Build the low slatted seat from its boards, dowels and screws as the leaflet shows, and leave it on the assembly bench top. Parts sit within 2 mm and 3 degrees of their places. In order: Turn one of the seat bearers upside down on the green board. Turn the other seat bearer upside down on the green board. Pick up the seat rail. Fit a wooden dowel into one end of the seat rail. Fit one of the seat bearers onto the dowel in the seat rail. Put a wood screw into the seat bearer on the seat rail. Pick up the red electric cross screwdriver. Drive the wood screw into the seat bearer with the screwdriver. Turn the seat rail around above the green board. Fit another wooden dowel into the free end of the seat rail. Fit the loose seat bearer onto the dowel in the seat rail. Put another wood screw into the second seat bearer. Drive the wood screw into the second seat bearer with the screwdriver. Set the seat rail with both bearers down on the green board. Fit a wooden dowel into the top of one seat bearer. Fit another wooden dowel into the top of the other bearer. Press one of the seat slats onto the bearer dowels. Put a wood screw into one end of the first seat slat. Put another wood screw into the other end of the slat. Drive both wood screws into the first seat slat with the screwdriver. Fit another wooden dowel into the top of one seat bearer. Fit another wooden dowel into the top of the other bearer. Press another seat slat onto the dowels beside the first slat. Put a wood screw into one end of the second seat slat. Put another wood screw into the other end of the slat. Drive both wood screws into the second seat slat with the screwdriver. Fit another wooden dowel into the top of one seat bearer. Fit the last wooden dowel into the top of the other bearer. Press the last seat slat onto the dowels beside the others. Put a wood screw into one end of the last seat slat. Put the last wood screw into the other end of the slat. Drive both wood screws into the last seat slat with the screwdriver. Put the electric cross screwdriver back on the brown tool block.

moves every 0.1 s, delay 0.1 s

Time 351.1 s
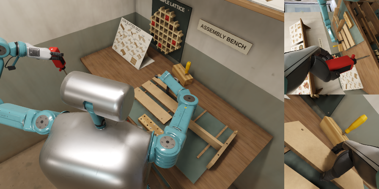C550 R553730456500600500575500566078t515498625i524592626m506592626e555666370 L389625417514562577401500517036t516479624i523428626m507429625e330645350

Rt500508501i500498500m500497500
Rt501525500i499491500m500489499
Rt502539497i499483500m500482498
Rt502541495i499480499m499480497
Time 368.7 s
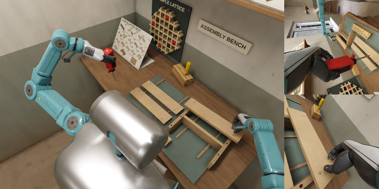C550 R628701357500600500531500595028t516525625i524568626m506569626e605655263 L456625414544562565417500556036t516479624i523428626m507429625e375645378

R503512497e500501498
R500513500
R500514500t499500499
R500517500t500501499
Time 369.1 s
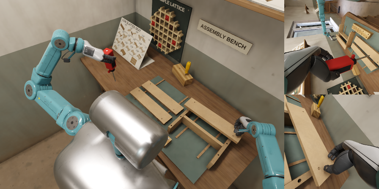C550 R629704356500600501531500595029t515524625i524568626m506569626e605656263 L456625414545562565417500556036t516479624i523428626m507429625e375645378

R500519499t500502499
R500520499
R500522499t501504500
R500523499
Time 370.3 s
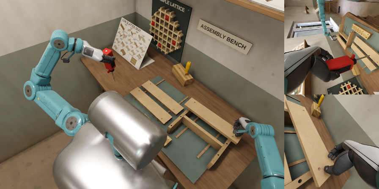C550 R629706356500600501532499595030t515523624i524568625m506569625e605657264 L455625414545562565417500556036t516479624i523428626m507429625e374645378

hold
Rt502508500
hold
Rt502508499i500500501
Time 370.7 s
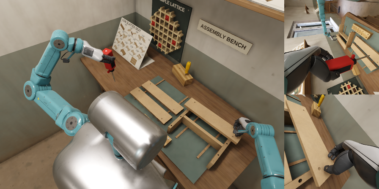C550 R629706356500600500532500595030t515524625i524569625m506569625e605657264 L455625414545562565417500556036t516479624i523428626m507429625e374645378

hold
hold
Rt503509499
hold
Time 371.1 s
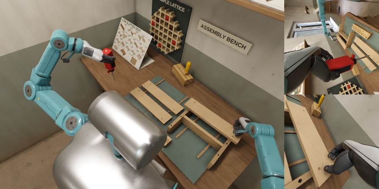C550 R629706356500600501531500595030t514524625i524568626m506569625e605657264 L455625414545562565417500556036t516479624i523428626m507429625e374645378

hold
Rt503509498
hold
Rt503510498
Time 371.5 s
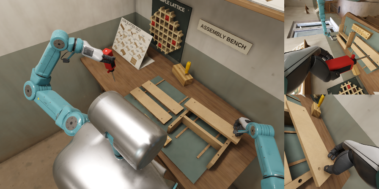C550 R629706356500600501531499595029t515524625i524568626m506569625e605657263 L455625414545562565417500556036t516479624i523428626m507429625e374645378

hold
hold
R500510500i499500499
R497499502t504510498
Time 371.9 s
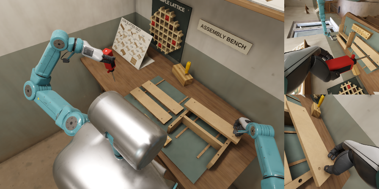C550 R629706356500600501531499595029t515524624i524569626m506569625e605657263 L455625414545562565417500556036t516479624i523428626m507429625e375645378

R486493513t503507499i500499500
R471489525t499497500
R460492535t498493501e497494528
R456498539t497492501
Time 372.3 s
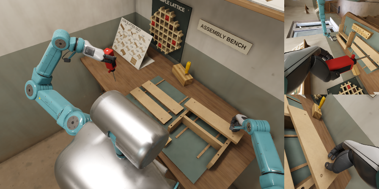C550 R623704361500600500531500595020t518533623i524569625m506569625e604656267 L456625414544562565417500556036t516479624i523428626m507429625e375645378

R454500541
R453500541
R453500541
R455501541
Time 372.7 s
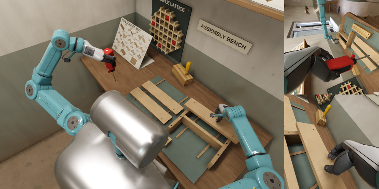C550 R604703378500600500531500595028t515526624i524568625m506569625e601655282 L456625414544562565417500556036t516479624i523428626m507429625e375646378

R458501538e480498540
R461500534e479497536
R466500530e479498531
R471501526
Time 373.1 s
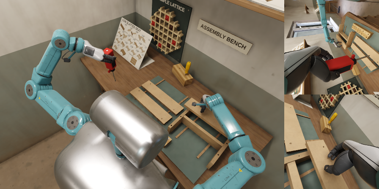C550 R585703396500600500531500595028t515526624i524568625m506569625e590655302 L456625414544562565417500556036t516479624i523428626m507429625e375645378

R479504519
R486508513
R493511506
R497512502
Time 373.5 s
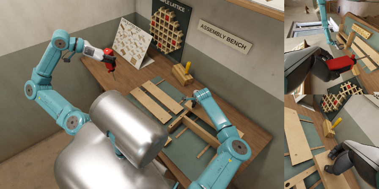C550 R577704403500600500531500595028t515526624i524568625m506569625e586656308 L456625414544562565417500556036t516479624i523428626m507429625e374645378

R499513499
R500516499
R500518499t501500501
R500519499
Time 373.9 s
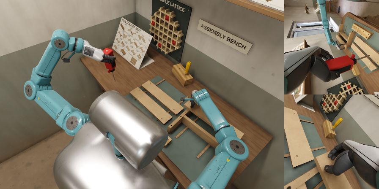C550 R576706403500600501532499595028t514526624i524568625m506569625e585657309 L456625414544562565417500556036t516479624i523428626m507429625e374645378

R501520499
R501521499t502499501i500501500m500499500
hold
R501521498
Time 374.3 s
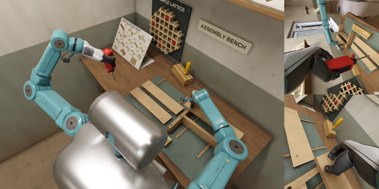C550 R576706403500600500531500595027t514526624i524568625m506568625e584657309 L456625414544562565417500556036t516479624i523428626m507429625e374645377

Rt503499501i501502500
Rt503499502
Rt504499502
R501521499i500500501
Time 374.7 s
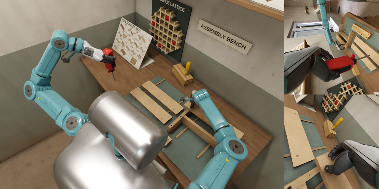C550 R576706403500600500531500595028t514526624i524569625m506568625e584657309 L456625414544562565417500556036t516479624i523428626m507429625e374645377

R501523499i499499500
Rt504498501m500501500
Rt505498501
hold
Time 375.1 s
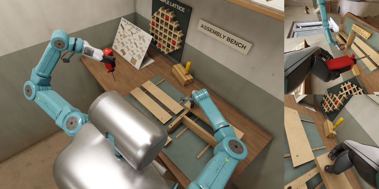C550 R576706403499600500531500595027t514526624i524568625m506568625e584657309 L456625414545562565417500556036t516479624i523428626m507429625e374645378

R501523498
Rt506497501
hold
R501521499
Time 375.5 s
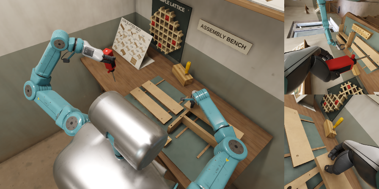C550 R576707403499600500531500595027t514526624i523568625m506569625e584657309 L456625414545562565417500556036t516479624i523428626m507429625e374645378

R501510498
R503498496
R515492486t505496501
R528489474e524493472
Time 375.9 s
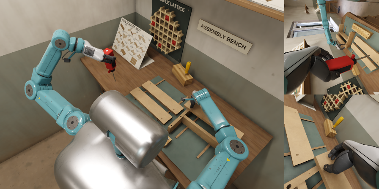C550 R577706402500600499531501595029t519525625i523569625m506569625e585657309 L456625415544562565417500556036t516479624i523428626m507429625e374646378

R540492464t497500499e528494462
R545498460t496502499e527498458
R546501459t496502499e523500456
R546501459t498501500e519500457
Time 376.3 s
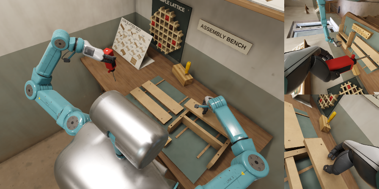C550 R594703388500600500531500595029t517525624i523569625m506569625e596655294 L456625414544562565417500556036t516479624i523428626m507429625e375646378

R546500459
R546501459
R543500462
R539500465
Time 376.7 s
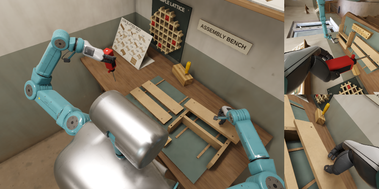C550 R613703371500600500531500595029t515525624i523569625m506569625e602656277 L456625414544562565417500556036t516479624i523428626m507429625e374645378

R534501469
R529501474
R521504481
R514508487e501499491
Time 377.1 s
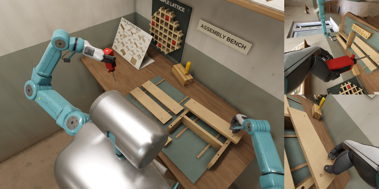C550 R626703358500600500531500595029t515525624i523569625m506569625e604656265 L456625414544562565417500556036t516479624i523428626m507429625e374645378

R508510494
R503510498
R500510500
R500514499
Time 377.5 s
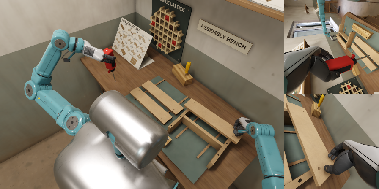C550 R629706356500600500531500595029t515525624i523569625m506569625e605656263 L456625414544562565417500556036t516479624i523428626m507429625e375645378

R500516500t500501500
R500519499
R500520499
R500521499t501502500
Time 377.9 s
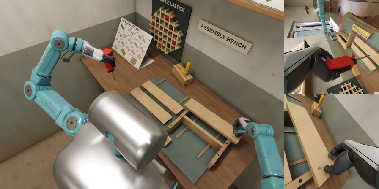C550 R629706356500600500532500595029t514524624i523568625m506569625e605656263 L456625414545562565417500556036t516479624i523428626m507429625e374645378

hold
hold
Ri501500501
Rt502503501m500500501
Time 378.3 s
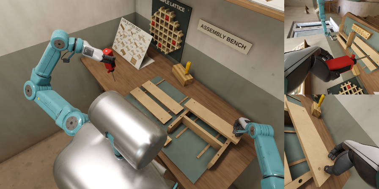C550 R629707356500600501532500595030t514524624i523568625m506568625e605657264 L456625414545562565417500556036t516479624i523428626m507429625e374645378

hold
Rt502504500
Rt502504500
hold
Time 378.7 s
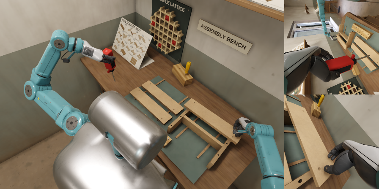C550 R629706356500600501532499595029t515524625i524568626m506569626e605657263 L456625414545562565417500556036t516479624i523428626m507429625e375645378

R500521499t502505500
R500523499i500501500
Rm500500499
R500523499t502506500
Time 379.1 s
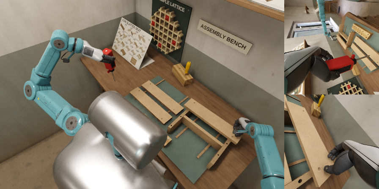C550 R629707356500600501532499595029t515524625i524568626m506569626e605657264 L455625414545562565417500556036t516479624i523428626m507429625e375645378

R500523499
Ri500501500
Rm500500501
hold
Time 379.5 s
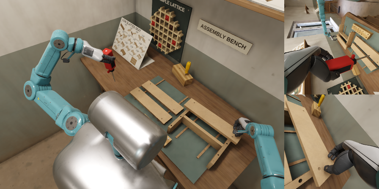C550 R629707356500600500531500595029t515525625i524568625m506568625e605657264 L455625414545562565417500556036t516479624i523428626m507429625e375645378

Rt502506499
hold
hold
hold
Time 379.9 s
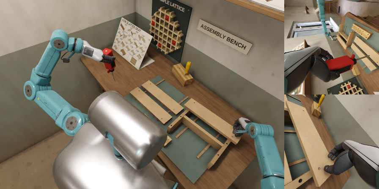C550 R629707356500600500531500595029t515524624i524568625m506568625e605657264 L455625414545562565417500556036t516479624i523428626m507429625e375645378

hold
Rt503507500
hold
hold
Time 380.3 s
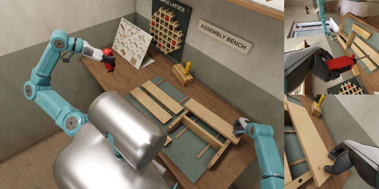C550 R629707356500600500531500595029t515524625i524568625m506568625e605657264 L455625414545562565417500556036t516479624i523428626m507429625e375645378

R500515499t503507499
R500507499
R500499500t503507499
R500492500
